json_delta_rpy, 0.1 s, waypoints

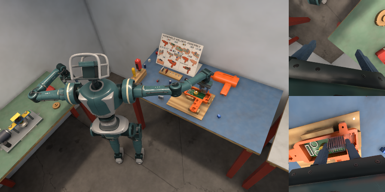R 231 -773 98, 1 -1 -100, -51 -86 1, 46. L 298 389 153, 1 0 -100, 1 100 0, 110. Base. Camera -830 -514 1471, 59 14 -80, 7 -99 -12

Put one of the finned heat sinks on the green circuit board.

{"right": {"position": {"x": 0.4, "y": 3.8, "z": -15.3}, "rotation": {"roll": 0.5, "pitch": 0.5, "yaw": 0.9}, "grip": 0.32}, "left": {"position": {"x": 1.0, "y": -2.3, "z": 1.0}, "rotation": {"roll": 0.1, "pitch": 0.6, "yaw": 0.5}}, "base": {"forward": -0.1, "left": -0.3, "turn_left": 0.0}}
